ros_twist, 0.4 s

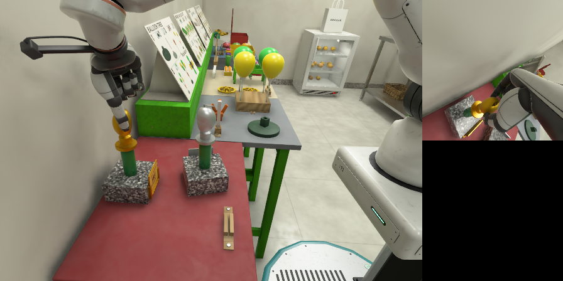R 759 -95 235, -12 -5 -99, 39 -92 0, 25, tips 21 34 176, 21 97 178, 9 64 89, -14 61 79, -31 60 72. Base. Camera 553 452 506, -3 -85 -52, -100 1 4

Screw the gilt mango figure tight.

twist: {linear: {x: 0.001, y: 0.001, z: 0.007}, angular: {x: 0.00, y: -0.01, z: 0.15}}
gripper: {position: 0.027}
thumb: {thumb_x: -0.007, thumb_y: -0.051, thumb_z: 0.010}
index: {index_x: -0.005, index_y: 0.045, index_z: 0.010}
middle: {middle_x: 0.000, middle_y: 0.000, middle_z: 0.000}
ring: {ring_x: 0.000, ring_y: 0.000, ring_z: 0.000}
little: {little_x: 0.000, little_y: 0.000, little_z: 0.000}
cmd_vel: {linear: {x: 0.000, y: 0.000}, angular: {z: 0.000}}
